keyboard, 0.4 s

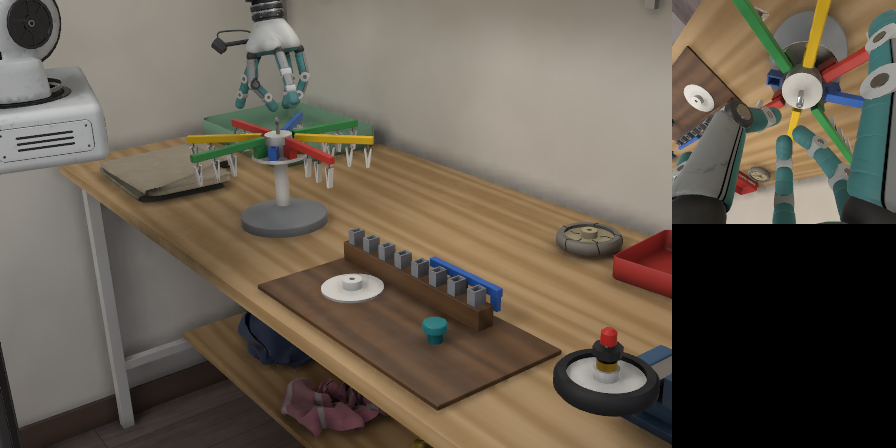R -117 367 1567, 10 98 -18, 83 1 56, 19, tips 0 -18 147, 103 -34 137, 10 14 146, -10 14 146, -103 -34 137. Base. Camera 1387, -2 36 93, 100 5 0

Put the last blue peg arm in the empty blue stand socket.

> d65 f6 s94 i5 j3 index 6 -2 -5 little -5 -2 -4
